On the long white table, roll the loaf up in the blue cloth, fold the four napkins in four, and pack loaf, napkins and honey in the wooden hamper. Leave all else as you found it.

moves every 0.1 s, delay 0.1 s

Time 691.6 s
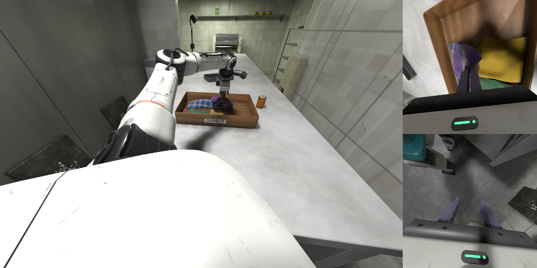C539 R585586187500600500595500532061e568533115 L534592448505589545490545412004e479528363 E572538

L498507484492500501500
L498507484492500501500
L497507484492500501500
L498507484492500501500
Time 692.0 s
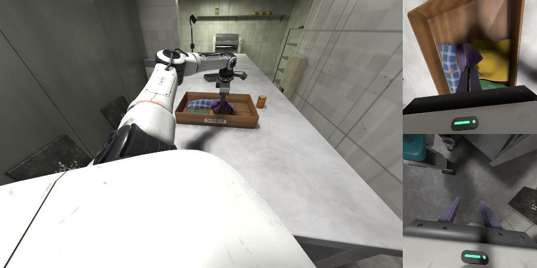C539 R585586187500600500595500532061e568533115 L533595441504594534489534407004e479528363 E572538

L498508484491500501500
L498507483491500501500
L498505483492500501500
L497505483492500501500
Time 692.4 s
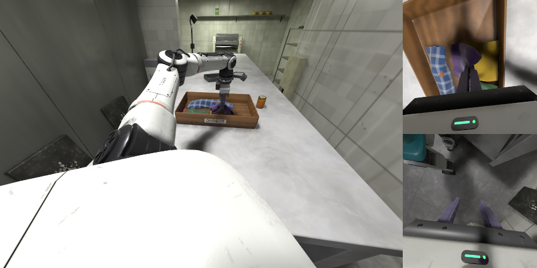C539 R585586187500600500595500532061e568533115 L532598434502598522489522403004e480529363 E572538

L497505483491500501500
L498505483491500501500
L498504484492500501500
L498502490495500501500
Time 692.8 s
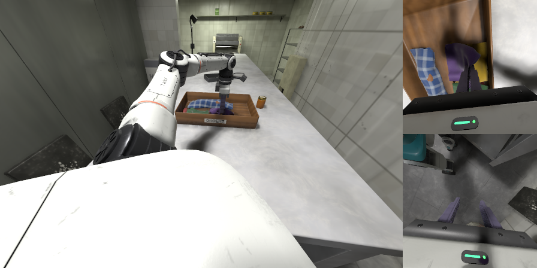C539 R585586187500600500595500532061e568533115 L531600426501600510488510401004e481529363 E572538

hold
L501500499
hold
hold
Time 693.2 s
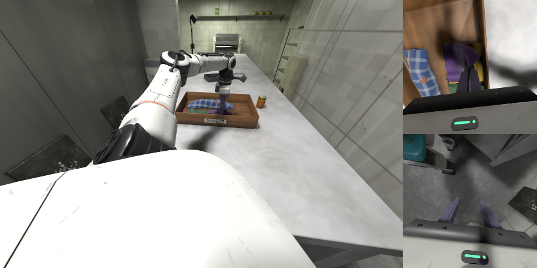C539 R585586187500600500595500532061e568533115 L531601424500600505488505401004e482529364 E572538

L500504502
L500508503
L501510504499499500500
L501509504
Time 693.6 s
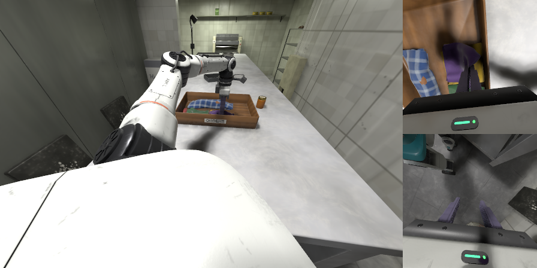C539 R585586187500600500595500532061e568533115 L531603424500600505488505401004e483530364 E572538

L500509503
L500510502
L500510502
L500509502e507499500
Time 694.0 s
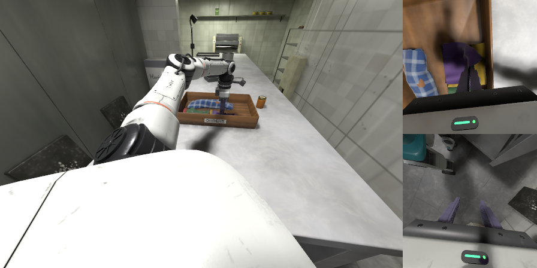C539 R585586187500600500595500532061e568533115 L531607426500600504489504401004e485531364 E572538

L500506502e505499500
hold
hold
hold
